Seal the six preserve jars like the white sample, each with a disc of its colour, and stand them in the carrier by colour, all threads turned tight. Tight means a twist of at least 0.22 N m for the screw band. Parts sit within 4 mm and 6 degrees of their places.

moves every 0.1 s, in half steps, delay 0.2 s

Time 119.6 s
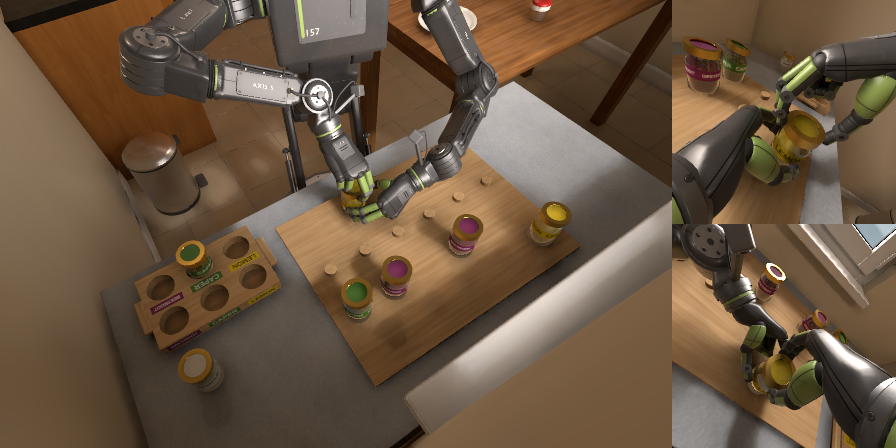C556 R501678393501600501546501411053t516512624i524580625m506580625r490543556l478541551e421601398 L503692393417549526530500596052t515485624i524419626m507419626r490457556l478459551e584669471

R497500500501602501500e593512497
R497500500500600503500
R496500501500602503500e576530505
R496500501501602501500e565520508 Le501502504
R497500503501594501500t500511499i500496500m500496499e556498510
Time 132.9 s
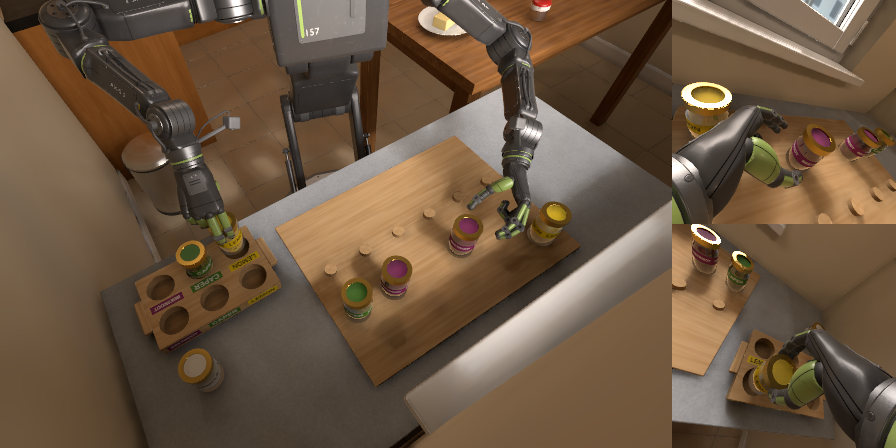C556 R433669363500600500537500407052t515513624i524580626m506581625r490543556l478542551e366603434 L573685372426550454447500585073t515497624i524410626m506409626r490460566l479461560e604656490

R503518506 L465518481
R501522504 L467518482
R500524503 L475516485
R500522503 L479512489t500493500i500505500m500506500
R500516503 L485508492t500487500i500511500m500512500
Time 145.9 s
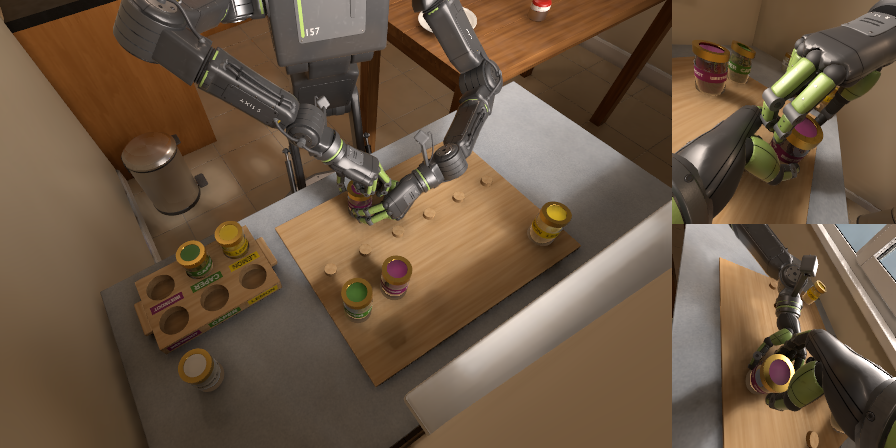C556 R505678391500600500600500495068t515505624i523589626m506588625r490540566l479539560e419587401 L507692392417550525530501595051t515485624i525419625m506419625r489457556l478458551e586668471

R499500501500478500500
R499500501500454500500e473600489
R499498501500434500500e485620490
R496500501500420500500
R499500501500408500500
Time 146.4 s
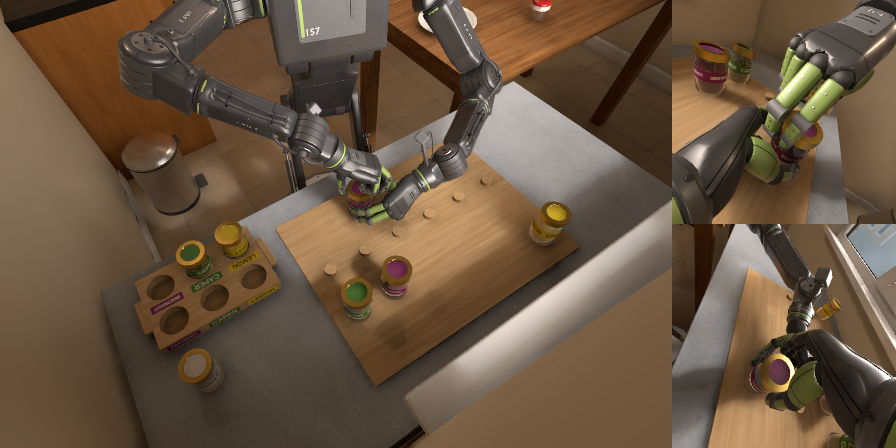C556 R505678391499600500596500529068t515505624i523589626m506588625r490540566l479539560e413607399 L507692392417550525530501595051t515485624i525419625m506419625r489457556l478458551e586667471

R501498504500400500500
R501498504500396500500
R500498503497396500500
R500498503499396501500e603498502
R500496503499414501500t500512500i500489500m500488500
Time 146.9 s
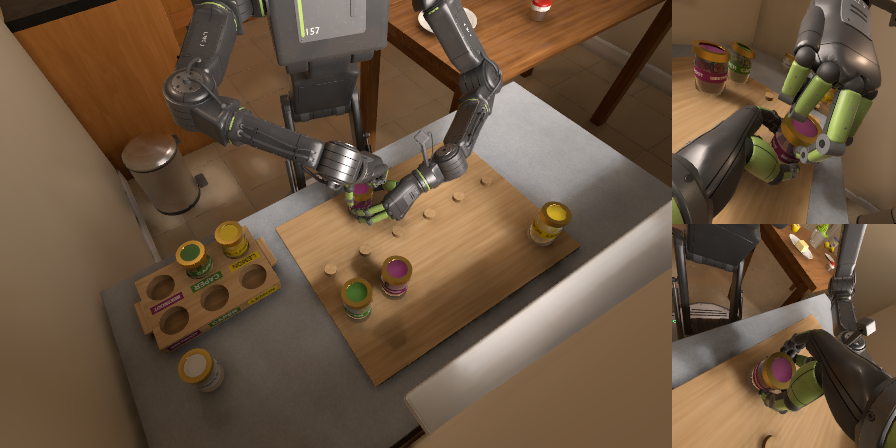C556 R505678391501600500534499594068t515505624i523589626m506588625r490540566l479539560e433618397 L507692392417550526530501595051t515485624i525419625m506419625r489457556l478458551e586667471

R500496503499446501500
R499498501497472503500t500511500i500490500m500489500
R496498498497490503500t500503499i500499499m500499499r500500499
Rt501516498i499493499m500493498r500500497l500500498
Rt502529494i499487498m500487496l500500497
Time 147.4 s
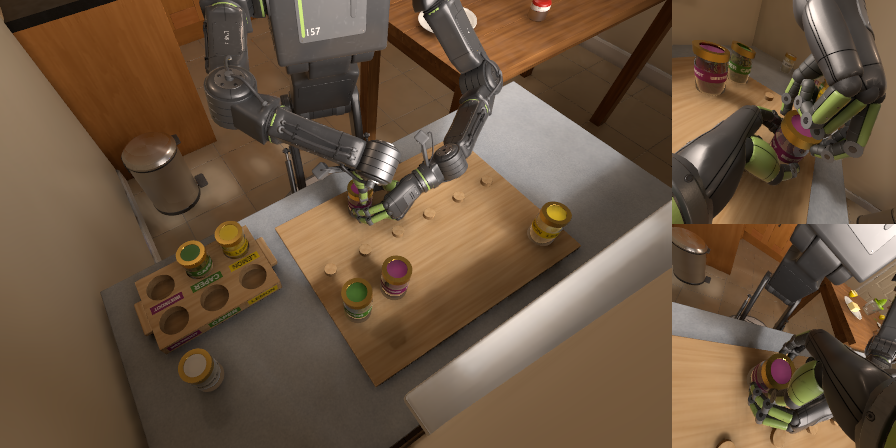C556 R505678392500600501488499599054t515512625i524582626m506581626r490540566l479539560e446617398 L507692392417550525530501596051t515485624i525419625m506419625r489457556l478458551e586668471

Rt503530493i499485498m500485496r500500497l501500497
R497498500499524499500t503532492i499481497m500481495r500500497l501501497
R497498500499564499500r500500497e444496493
R497498500500594500500r500500497l500500498
R497498497500604500500r500500497l500500498
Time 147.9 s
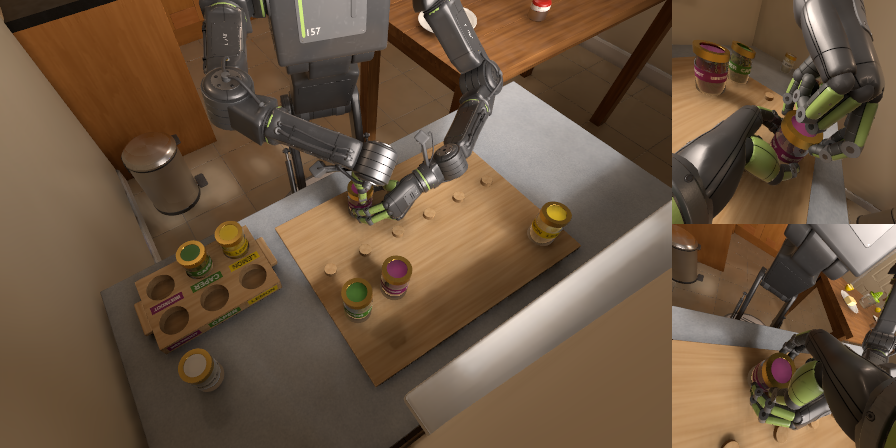C556 R505678392500600500510500599051t515515624i524582625m506581625r491540561l479540555e440617397 L507692392417550525530501595051t515485624i525419625m506419625r489457556l478458551e586668471

R497498497500606500500e405492504
R499498499499606499500r499501498l500501498
R499498499499600499500e423470512
R499496499500588497500e446456510
R501498499499580499500m499482496r500501499l500501499
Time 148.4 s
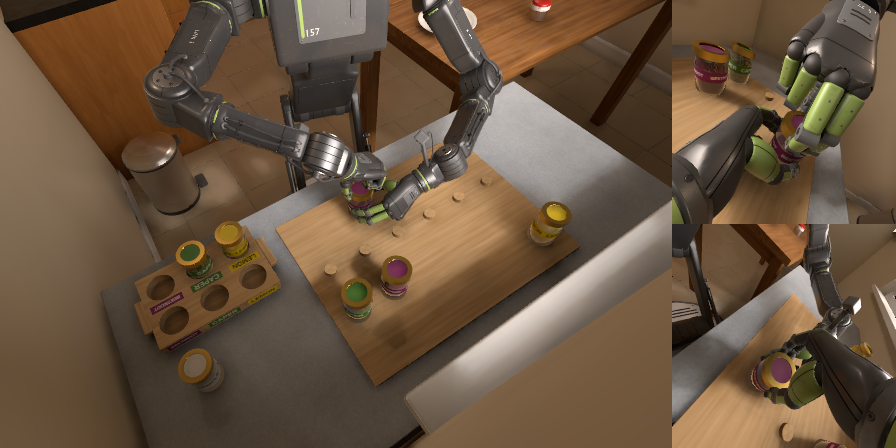C556 R505678391499600500587501548051t515515624i524582625m506580625r490541558l479540552e416613398 L507692392417550525530501596051t515485624i525419625m506419625r489457556l478458551e586668471

R501498499499570499500e487434507
R500496500500558497500
R500496500500550497500t501531493i498483498m500484496r500501499e501460504
R501498501500550500500e493496501
R500498503500556500500t501530493i498484498m500485496r500501499e486538500
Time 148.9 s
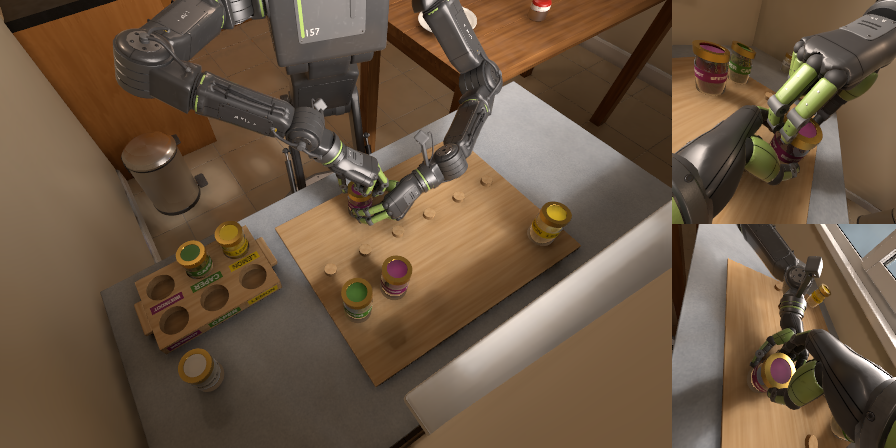C556 R505678391500600500599500489051t516514624i524581625m506579625r490542557l478541552e412599400 L507692392417550525530501596051t515485624i525419625m506419626r489457556l478458551e586668470

R499498501500566500500i498485498r500501499e487562498
R499498499499572499500t502530493m499486496
R499498499499584499500t502529494
R500498500500596500500i499486498m500486497
R501498499500602500500e578524484
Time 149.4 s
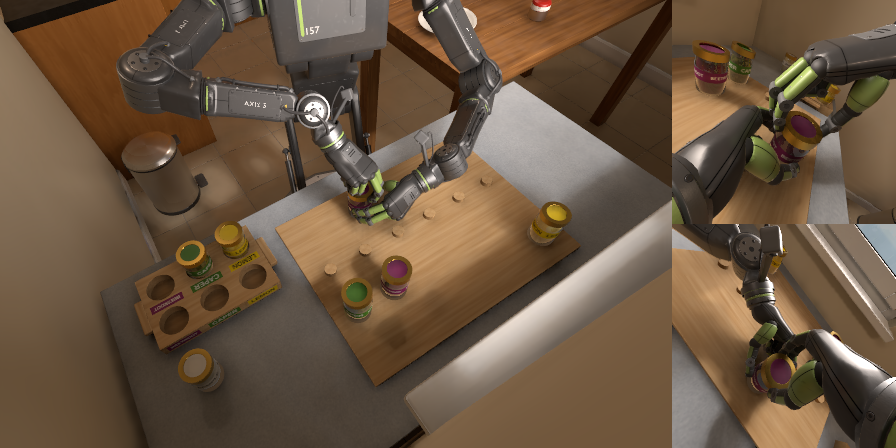C556 R504678391500600501573501431051t516513624i524580625m506579625r490543556l478541551e412611399 L507692392417550525530501596051t515485624i525419625m506419626r489457556l478458551e586667471

R500498500499604501500
R500498500499604501500
R500498500499604501500e593522497
R499498501499576501500e574492499
R499498499499544501500
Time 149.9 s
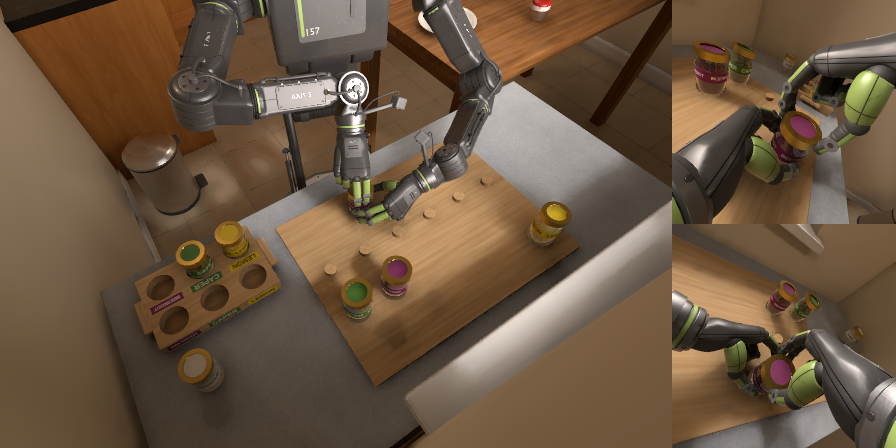C556 R505678391501600501485501401051t514512624i524579625m507578625r490543556l478541551e434618397 L507692391417550525530501596051t515485624i525419625m506419626r489457556l478458551e586667470

R499498499500528503500e528488501
R497498500501524501500t505530494i498488499m499487497e525480501
R497498500500524500500
R497498500499522501500e521490502
R497498500501522501500e521484502
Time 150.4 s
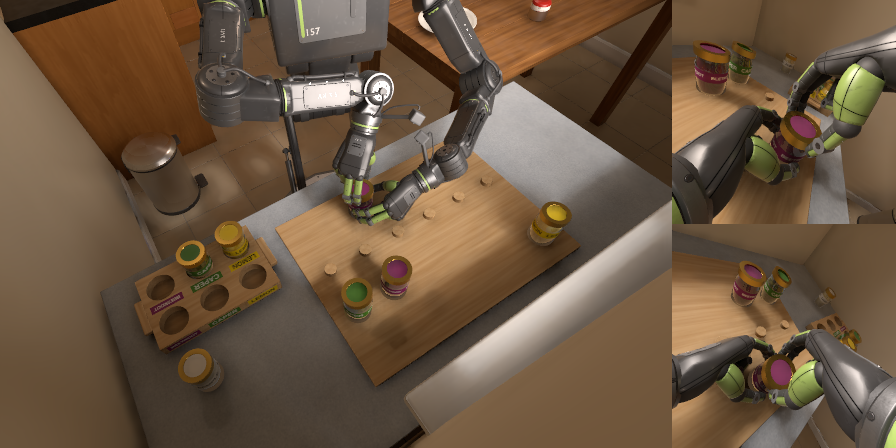C556 R505679391501600500455500411051t514512624i524579626m506579625r490543556l478541551e443615397 L507692391417550525530501596051t515484624i525419625m506418626r489457556l478458551e586668470

R497498500501524501500e518484502
R497498500500524500500t506530494i499488498e518484502
R497498500500524500500
R497498500501524501500t508529494e520490503
R497498500501524501500t509529494e521478502
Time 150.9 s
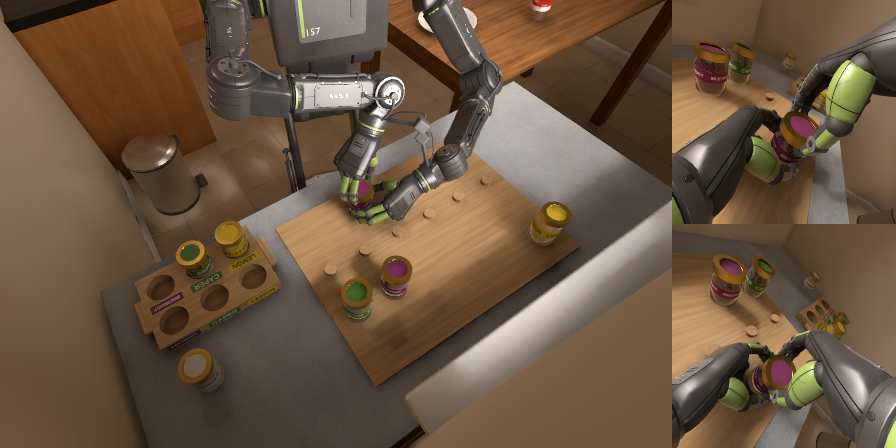C556 R505679391501600499437500423051t512513624i524579626m506579625r490543556l478541551e448612398 L507692392417550526530501595051t515484624i525418625m506418626r489457556l478458551e586668470

R497498500500518500500t510529494i498489498
R496498501500514500500t511529494
R496498501501512501500t513529494
R499498501500496500500 L499496501500500500500i497519497m500519495
hold
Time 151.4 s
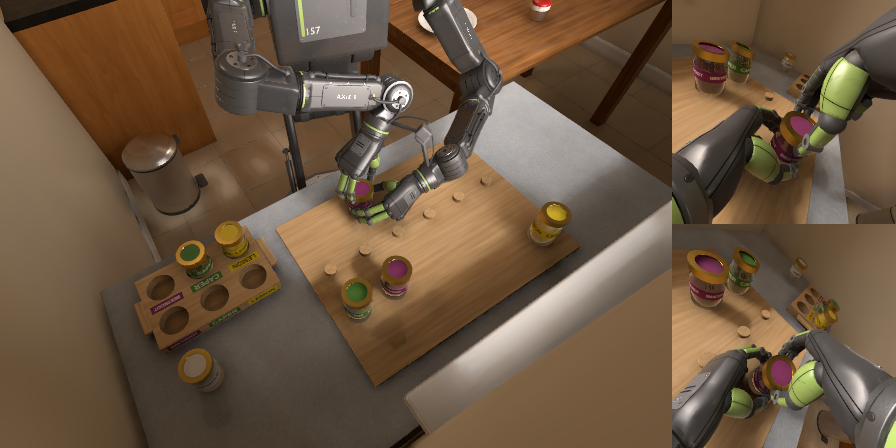C556 R505679391500600500426500432051t510512624i524579625m507579625r490543556l478541551e451610398 L507692392417550526530500595051t514484624i525418625m506418626r489457556l478458551e586667470

hold
hold
hold
R497498500500494500500t512526495i498490499m499489497 Lt501484497i499510499m500510498
R497498500500484500500t512524496i498491499m499490497 L500498503t500501500i500501500m500501500
R497498500500482500500t511523496m499491498 Lt500502500i500498500m500498500
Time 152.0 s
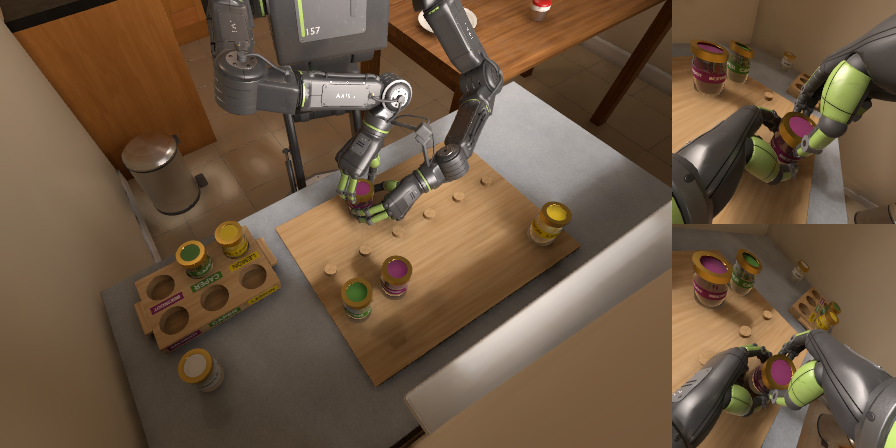C556 R505678392500600499431499427052t514512624i524579625m506579625r490543556l478541551e451609398 L507692392417549527531500595051t513484624i524418625m507418626r489457556l478458551e586667470

R496496498500482500500t506522497i498492499m500493499 L501496501t500504500i500496500m500496500
R494484500501488501500t500520497 L507494499t501512500i500490500m500490500r500501502l500501501
R489468497501494501500t496519497i500491499m501495499 L511490497i499489500m500490499r500502504l501502505
R464454488500494500500t495518497m501494498 L520484495r500501503l500501503
R437442474499490499500e429436498 L529478490t501502500i499501500m500501499r500501506l501502503
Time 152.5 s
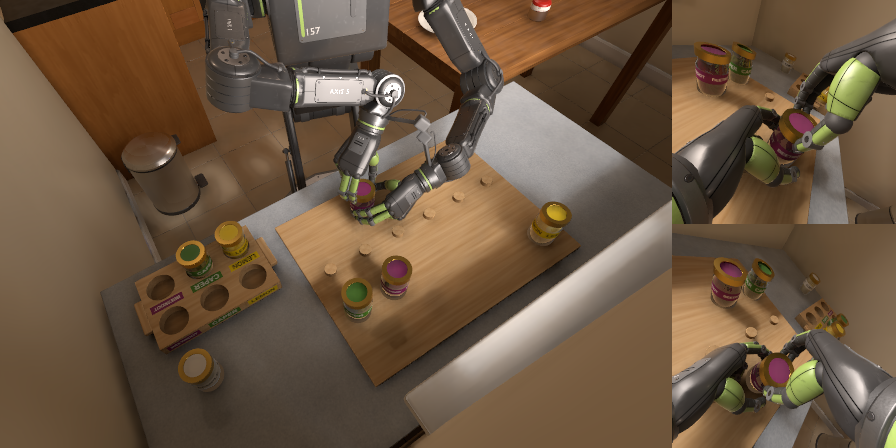C556 R504675391500600499441500419052t522513624i522581625m505578625r490543556l478541551e447606398 L509691391417549526531500595073t514495624i524407626m507407626r490458558l478459553e586666470

R412438462500484500500t498518498m500492498e399422504 L540474473500494500500i500505500m500504500l501502503
R398438456500480500500e378438513 L552472453500486500500r500501505
R392442453500476500500t499517498i499491499e363458524 L560472427500472500500r500500502
R391446452501472501500e360472538 L562478408501460499500i500501500r500500501l500500501
R391450452501472501500e361496548 L559484400501452499500r500500501
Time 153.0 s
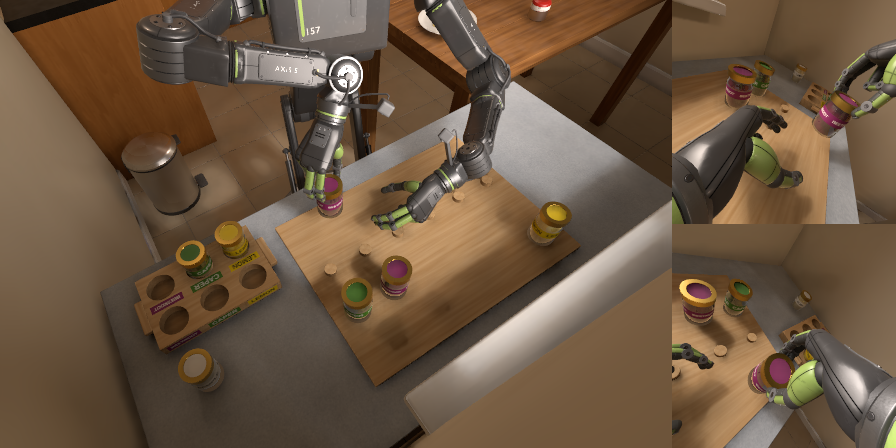C556 R481660380501600499455500411052t518513625i523581625m506579625r490543556l478541551e418591400 L522685380415549516519500598073t515497624i524409625m507409625r490460565l479462558e589662468

R387454450499470501500e362508561 L555490395500448500500l500499501
R387456450499468501500t499517497e375510571 L545494399500452500500
R387460450500468500500e389518577 L537500408500460500500t500499500l500499501
R387464450500468500500e406524578 L523502431499474499500
R387470447499468501500e423528573 L510504458499486499500
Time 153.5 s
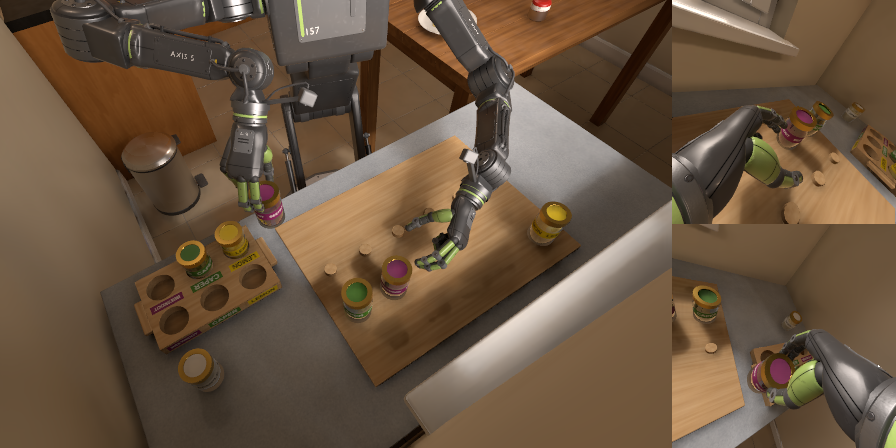C556 R450649365500600500483501401052t517513624i523581625m506579625r490543556l478541551e382592418 L536683351415550480477499597073t515497624i524410625m507409625r490460566l478461559e586658458

R384476447499468501500e440526565 L502502482
R384482447499468501500t499517498i500492499e458526551 L499500496
R387494450499468501500e471522539
R387508450499470501500e481520526
R392530450499472501500e493514510
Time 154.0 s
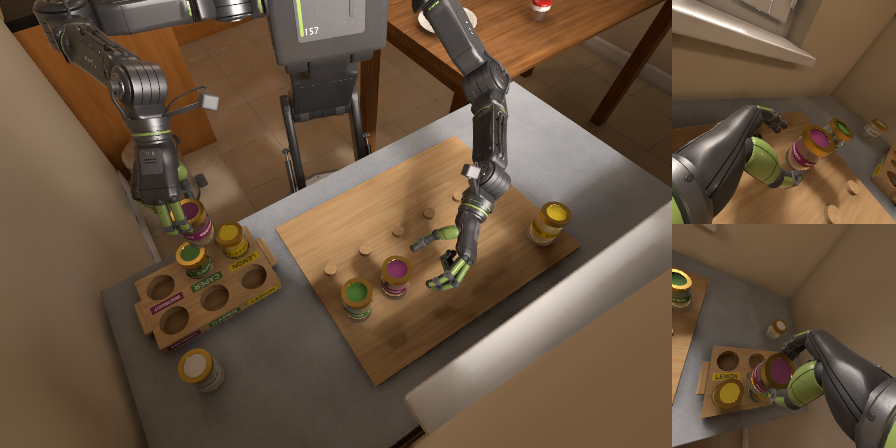C556 R418645350500600501513501401052t515513624i524581625m506579625r490543556l478541551e367599434 L537684344417550475471500596072t515497624i524410625m507409625r490460566l478461560e583658455

R405552455499474501500
R427574467499480501500
R454584480499484501500
R479570492499488501500
R496542501499492501500
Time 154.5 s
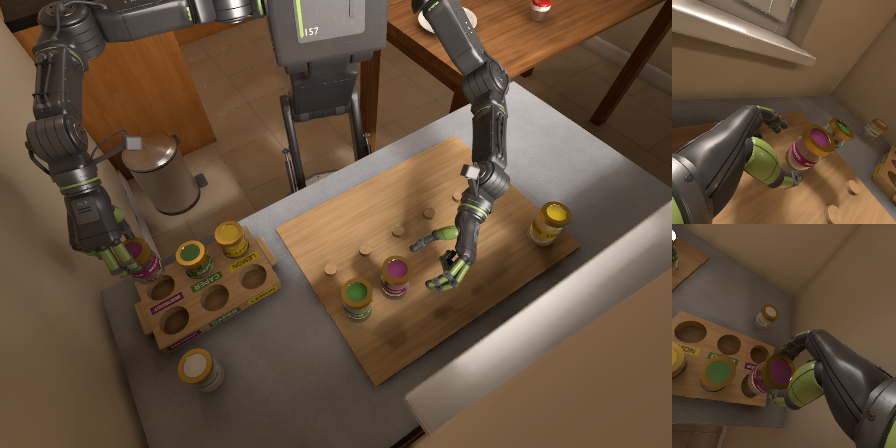C556 R395662338501600501534501406052t515513624i524581625m506579625r490543556l478541551e366605434 L537684344417550475471500596072t515497624i524410625m507409625r490460566l478461560e583658455

R504518504
R504502504
hold
hold
hold
